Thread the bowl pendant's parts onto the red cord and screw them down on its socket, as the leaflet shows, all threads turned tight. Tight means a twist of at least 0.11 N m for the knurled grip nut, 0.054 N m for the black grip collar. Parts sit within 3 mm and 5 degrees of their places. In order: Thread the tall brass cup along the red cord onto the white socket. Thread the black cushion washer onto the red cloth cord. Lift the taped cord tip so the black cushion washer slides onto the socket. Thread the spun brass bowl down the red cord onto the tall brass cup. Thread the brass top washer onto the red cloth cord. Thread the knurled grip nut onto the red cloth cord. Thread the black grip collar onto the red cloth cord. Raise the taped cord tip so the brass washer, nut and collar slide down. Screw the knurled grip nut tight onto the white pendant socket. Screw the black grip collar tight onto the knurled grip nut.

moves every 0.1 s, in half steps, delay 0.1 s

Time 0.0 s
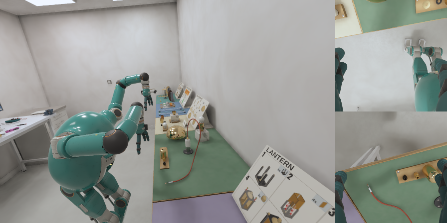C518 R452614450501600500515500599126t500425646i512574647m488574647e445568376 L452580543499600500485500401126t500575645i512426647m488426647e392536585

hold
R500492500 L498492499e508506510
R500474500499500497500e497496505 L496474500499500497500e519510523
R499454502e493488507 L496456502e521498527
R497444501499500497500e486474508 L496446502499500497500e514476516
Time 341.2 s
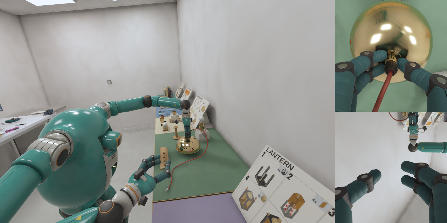C518 R488587367553500585415500553028t500477646i512522647m488522647e389583286 L523629494500600499499501600013t500516645i512487647m488485646e456565526

Li500505500m500504500
Li500505500m500504500
Li500500499m500505500
Lm500505500
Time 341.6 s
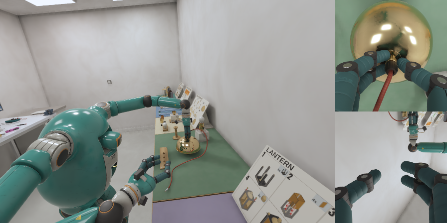C518 R488587367553500585415500553028t500477646i512522647m488522647e389583286 L523629494500600499499501600010t500517645i512491647m488489647e456565526

Lt500498499i500503499m500501499
Lt500489496i500510497m500507496
Lt500481492i500516494m500513493
L500500502500508500500
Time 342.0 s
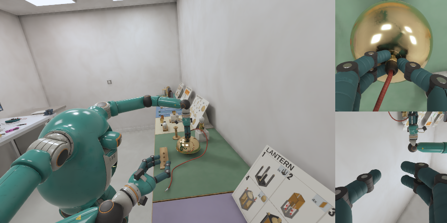C518 R488587367553500585415500553028t500477646i512522647m488522647e389583286 L523629494500600499499501600007t500515645i512492646m488491646e456565526

L500500500500534500500t500487494i500511495m500511495
L500500500502558500500
L500500500502570500500t500486493i500513494m500512495
L500500500500570500500t500484493i500514494
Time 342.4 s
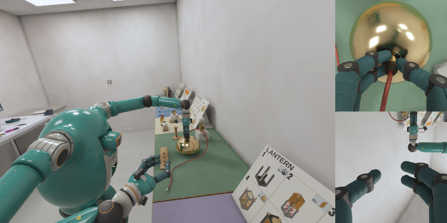C518 R488587367553500585415500553028t500477646i512522647m488522647e389583286 L523629494500600500529500596005t500514645i512492646m488492646e456566526

L500500500500568500500t500487494i500512494m500509496
L498498500500560500500i500513494
L498498500500536500500t500485493i500516493m500508496
Lt500482492i500519491m500509496
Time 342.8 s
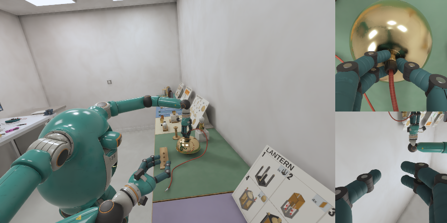C518 R488587367553500585415500553028t500477646i512522647m488522647e389583286 L524629494500600499569500572004t500514644i512491647m488495645e456566526

Lt500481491i500520490
L498500502
L498500502502504500500t500480491i500521490
L498500502502520500500
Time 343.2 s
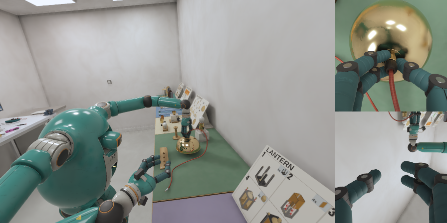C518 R488587367553500585415500553028t500477646i512522647m488522647e389583286 L524629494500600499571500571003t500514644i512491647m488496645e456566526

L496500502500530500500
L496500502500520500500i500522489m500506497
hold
hold
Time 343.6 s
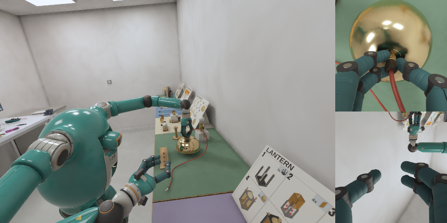C518 R488587367553500585415500553028t500477646i512522647m488522647e389583286 L524629494500600500580500559003t500514645i512491647m488497644e456566526

Lt500487494i500515493m500503499
Lt500497499i500504499m500501500
Lt500501500i500499500m500499500
Lt500502500i500498500m500498500
Lt500503500i500497500m500496500
Lt500505500i500493500m500492500
L498500504t500509500i500489500m500484501
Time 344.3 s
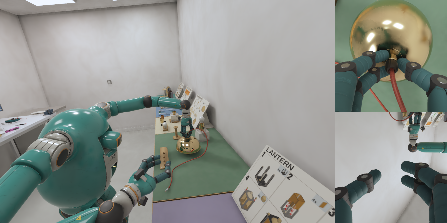C518 R488587367553500585415500553028t500477646i512522647m488522647e389583286 L524629494500600500581500559009t500517645i512488647m488495645e456566526

Lt500505500i500490499m500482501
Lt500501500i500495499m500485501
Li500499500m500495501
Lm500501501
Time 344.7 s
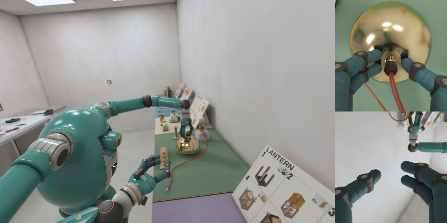C518 R488587367553500585415500553028t500477646i512522647m488522647e389583286 L523629494500600500580500559028t500523645i512479646m488477646e456566526

hold
hold
hold
L500488500500484500500
L500476500500466500500
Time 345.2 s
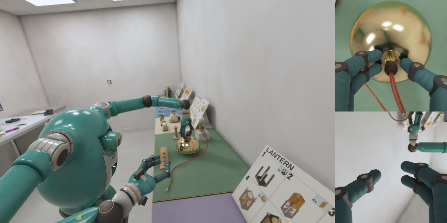C518 R488587367553500585415500553028t500477646i512522647m488522647e389583286 L523629494500600500580500560026t500522645i512479647m488479647e456566526

L500482500500442500500
L500494500498420500500
L500500500498408500500
L500500500500406500500
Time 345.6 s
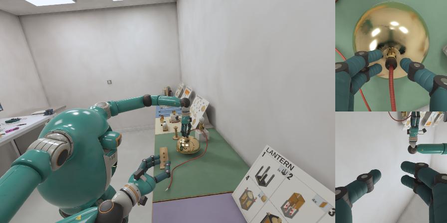C518 R488587367553500585415500553028t500477646i512522647m488522647e389583286 L523626494500600500549500587026t500522645i512479647m488479647e456564526

L500500500500408500500
L500500500500410500500t500496500i500505500m500504500
L500500500500408500500m500505500
L500500500498412500500t500496500i500505500m500505500
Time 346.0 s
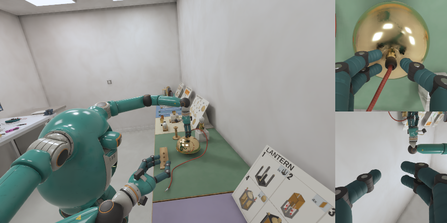C518 R488587367553500585415500553028t500477646i512522647m488522647e389583286 L523626494500600500482500598024t500521645i512480647m488480647e456564526

L500500500498444500500t500496500i500506500m500505500
L500500502500476500500t500496500i500505500m500505500
L500500500500490500500t500496500i500506500m500505500
L500500500500500500500t500496500i500506500m500506500
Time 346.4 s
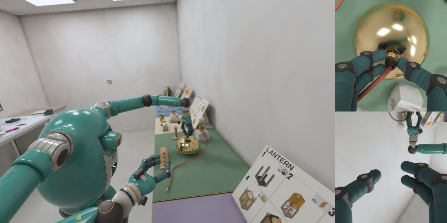C518 R488587367553500585415500553028t500477646i512522647m488522647e389583286 L523626494500600500442500581013t500516645i512486647m488486647e456564527

L502500500500542500500t500501500i500506500m500506500
L502500500500586500500t500499499i500502499m500501499
L500500500502606500500t500494498i500505498m500504498
L500500500502610500500t500490497i500506497m500505497
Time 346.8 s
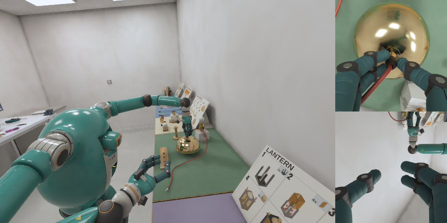C518 R488587367553500585415500553028t500477646i512522647m488522647e389583286 L523626494500600499469501595009t500516646i512490648m488490647e456564526

L500500500500610500500t500489496i500508496m500507497
L500500500500608500500i500508497
L498500498500610500500
L498500498500610500500
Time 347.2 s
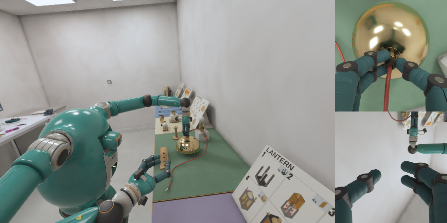C518 R488587367553500585415500553028t500477646i512522647m488522647e389583286 L524626494500600500548500588006t500514645i512491646m488490646e456565526

L498500500502610500500
L498500500502610500500
L498500500502610502500
L498500500500610502500
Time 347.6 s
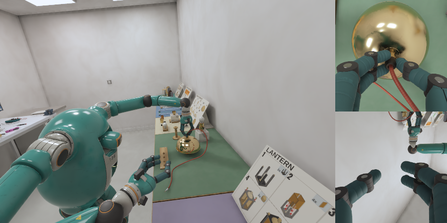C518 R488587367553500585415500553028t500477646i512522647m488522647e389583286 L524626494500600500597500524006t500514645i512491647m488490646e456565526

L498500500500608500500
L498500500500602500500t500493497i500505498m500505498
L498498502500566500500t500498499i500502499m500502499
L498500502500528500500t500501500i500499500m500499500
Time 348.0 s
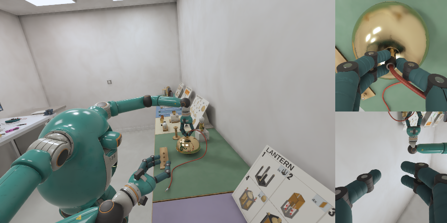C518 R488587367553500585415500553028t500477646i512522647m488522647e389583286 L524626494500600500585500447006t500514645i512491647m488491646e456565526

L498500500502510500500t500502500i500498500m500497500
L500500500502498500500t500503500i500496500m500496500
L500500500500458500500t500503500i500495500m500495500
L500500500498416500500t500507500i500490500m500492501
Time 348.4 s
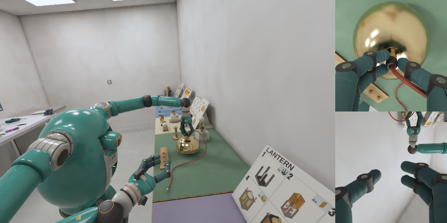C518 R488587367553500585415500553028t500477646i512522647m488522647e389583286 L523626494500600501578501437011t500517646i512489647m488488646e456565526

L500500500500396500500i500492500e500492500
L500500500500392500500t500504499m500495500
L500498498500392500500t500499500
L500498500500390500500
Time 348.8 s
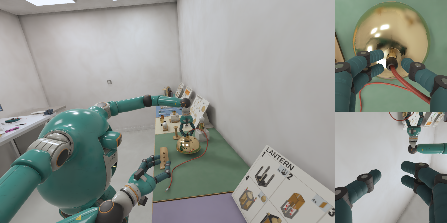C518 R488587367553500585415500553028t500477646i512522647m488522647e389583286 L523626494499600500600501503025t500524646i512481647m488481647e456564526

L500500500500390498500t500498500
L500500500500390498500
L500500502498392500500
L502500502498390500500
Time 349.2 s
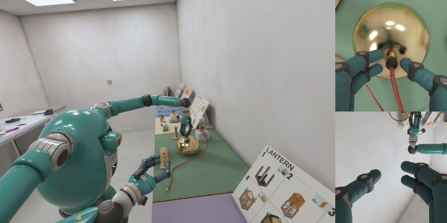C518 R488587367553500585415500553028t500477646i512522647m488522647e389583286 L523626494500600500566500575024t500521645i512480647m488480646e456564526

L502500500500392500500
L500500498500390500500t500496500i500505500m500504500
L500500500498392500500t500495500
L500500500498398500500i500505500m500505500
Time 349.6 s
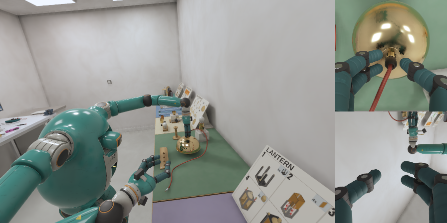C518 R488587367553500585415500553028t500477646i512522647m488522647e389583286 L523626494500600500489500599023t500521645i512481647m488481646e456564526

L500500500500434500500t500495500i500506500m500505500
L500500500500472500500t500495500i500506500m500505500
L500500500500490500500t500498500i500506500m500505500
L500500500500502500500t500501500i500506500m500505500
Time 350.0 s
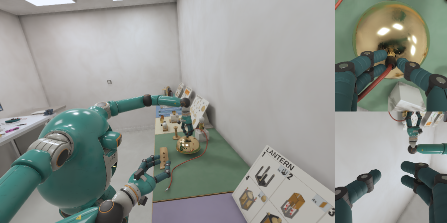C518 R488587367553500585415500553028t500477646i512522647m488522647e389583286 L523626494500600500442500581012t500516646i512487647m488486647e456564526

L500500500500542500500i500501499m500505500
L500500500500578500500m500505500
L500500500500560500500t500497499i500503499m500501500
L498500500t500494498i500506498m500502498
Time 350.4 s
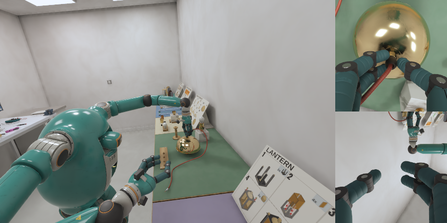C518 R488587367553500585415500553028t500477646i512522647m488522647e389583286 L524626494500600499466500594010t500517646i512489647m488491647e456564527

Lt500491497i500508498m500504498
Lt500493498m500503498
Lt500493497m500504498
L500500500500508500500t500494498
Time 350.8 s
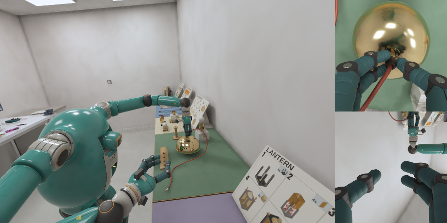C518 R488587367553500585415500553028t500477646i512522647m488522647e389583286 L523626494500600499476501597007t500515645i512491647m488491646e456564527

L500500500500546500500t500493497m500505498
L500500500502586500500t500494498m500504499
L500500500502606500500
L498500500500610500500m500504498
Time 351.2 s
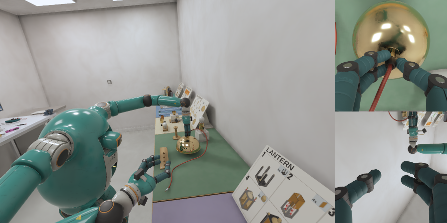C518 R488587367553500585415500553028t500477646i512522647m488522647e389583286 L524626494500600500509500600007t500515645i512491647m488491646e456564526

L498500500500610500500t500492497i500507497m500505498
L500500500502610500500i500507497m500506498
L500500500502610500500t500491496m500505498
L500500500500608500500
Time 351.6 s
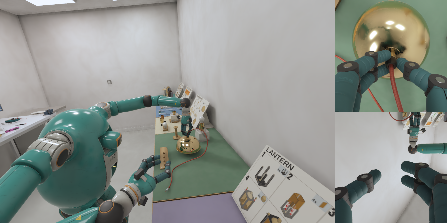C518 R488587367553500585415500553028t500477646i512522647m488522647e389583286 L524626494500600500580500560006t500515646i512492647m488492646e456565526

L498500502500608500500
L498500500500610500500
L500500500502608500500
L500500502502602500500t500493498i500505498m500503499
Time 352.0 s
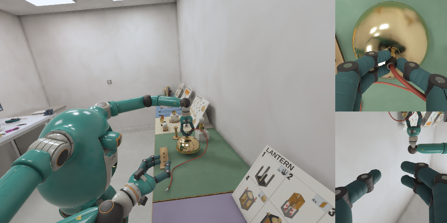C518 R488587367553500585415500553028t500477646i512522647m488522647e389583286 L523626494500600500598500483006t500515645i512492647m488492646e456565527

L500500502500566500500t500498499i500502499m500501499
L500500502500528500500t500501500i500499500m500499500
L500500500500510500500t500502500i500498500m500498500
L500500500500500500500t500503500i500497500m500497500
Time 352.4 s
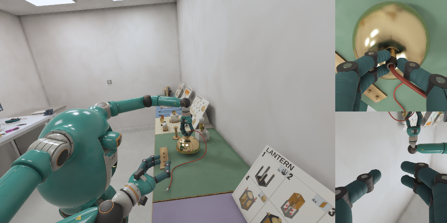C518 R488587367553500585415500553028t500477646i512522647m488522647e389583286 L523626494500600500578500437008t500516646i512491647m488491646e456565526

L500500500500458500500t500504500i500495500m500496500
L500500500500414500500t500507500i500490500m500489500
L500500500500394500500m500491501e500492498
L500500498500392500500t500503500
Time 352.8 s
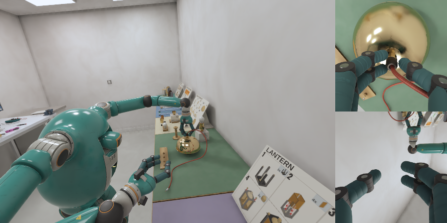C518 R488587367553500585415500553028t500477646i512522647m488522647e389583286 L523626494500600500593500464017t500520646i512486647m488486646e456565526

L500498498500392500500t500499500m500498500
L500500500500392500500
L500500500500390500500t500498500
L500500500498390498500
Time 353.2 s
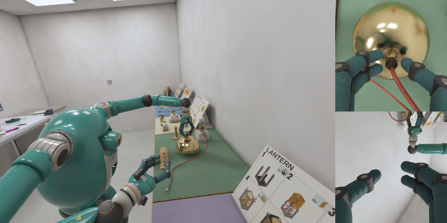C518 R488587367553500585415500553028t500477646i512522647m488522647e389583286 L523626494499600500590500543025t500523646i512480647m488480647e456564526

L500500500498392498500t500499500
L500500500500390500500
L500500500500392502500
L500500500500392500500t500495500i500505500m500504500
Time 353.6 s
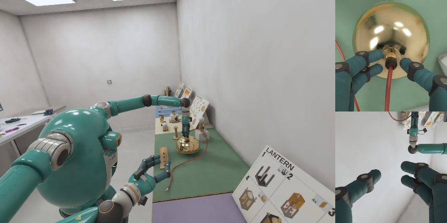C518 R488587367553500585415500553028t500477646i512522647m488522647e389583286 L523626494500600500529500596024t500521646i512480647m488480646e456564526

L500500500500392500500
L500500500498398500500t500495500i500505500m500504500
L500500500498434498500t500495500i500505500m500505500
L500500500500472500500t500495500i500505500m500505500
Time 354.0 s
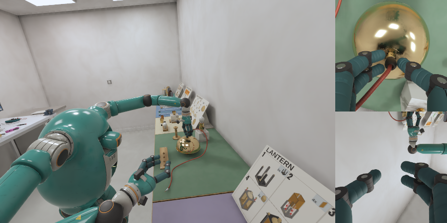C518 R488587367553500585415500553028t500477646i512522647m488522647e389583286 L523626494500600500452500588016t500517646i512484647m488484646e456564526

L500500500500490500500t500499500i500505500
L500500500500502500500i500506500m500505500
L500500500500542500500t500501499i500506500m500505500
L500500500500584500500i500501499m500505500
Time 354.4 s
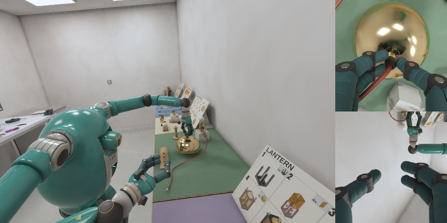C518 R488587367553500585415500553028t500477646i512522647m488522647e389583286 L523626494500600500442500581010t500516646i512489647m488488647e456564527

L500500500502606500500t500495498i500503498m500501499
L500500500502610500500t500491497i500505497m500503498
L500500500500610500500t500488496i500507497m500505497
L500500500500608500500
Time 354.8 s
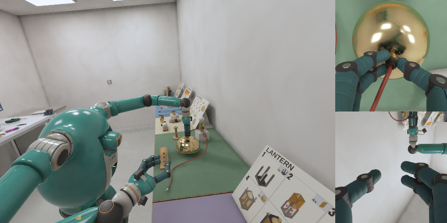C518 R488587367553500585415500553028t500477646i512522647m488522647e389583286 L523626494500600500510500600008t500515645i512490646m488490647e456564526

L500500500502610500500t500491497
L498500498502610500500
L498498498500610502500
L498500500500610502500
